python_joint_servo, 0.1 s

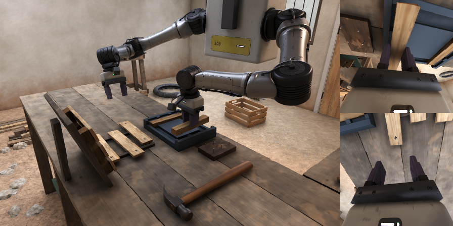R joints 53 49 -57 98 -99 82 -44, 534 -258 138, 4 33 -94, 99 -11 0, 60. L joints 68 30 -89 110 -108 88 75, 424 80 91, -6 1 -100, -11 -99 0, 29. Torso joints 384. Base. Camera 1063 655 493, -62 -67 -40, -73 68 -1
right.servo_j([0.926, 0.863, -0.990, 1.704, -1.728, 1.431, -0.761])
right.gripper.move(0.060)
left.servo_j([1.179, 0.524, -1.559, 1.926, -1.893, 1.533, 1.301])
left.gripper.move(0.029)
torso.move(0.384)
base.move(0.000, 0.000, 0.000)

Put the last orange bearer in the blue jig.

left.servo_j([1.171, 0.520, -1.562, 1.955, -1.893, 1.541, 1.329])
left.gripper.move(0.000)
